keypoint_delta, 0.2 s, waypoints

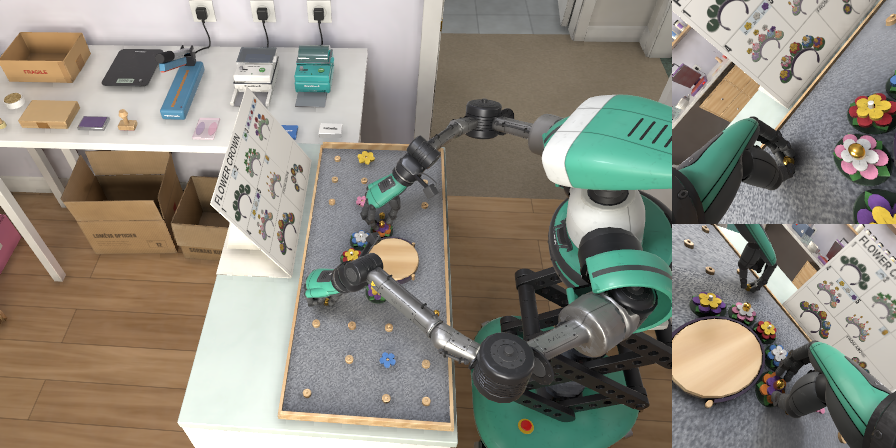R 66 1143 977, 0 100 -1, -97 0 -26, 21, tips 15 29 125, 24 65 125, 6 65 125, -10 41 61, -21 39 55. L -76 1166 761, 0 100 0, 91 0 -41, 7, tips 15 -35 124, 24 -56 126, 6 -57 125, -10 -40 64, -21 -39 58. Base. Camera 1190, -3 76 65, 100 5 0

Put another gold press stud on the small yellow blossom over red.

R501494500495501499504501501t500499500i499499500m500500500r500500502l500501503 L500494500493500503506500497t501489496i498506498m500505498r500500497l501499498 B500500500
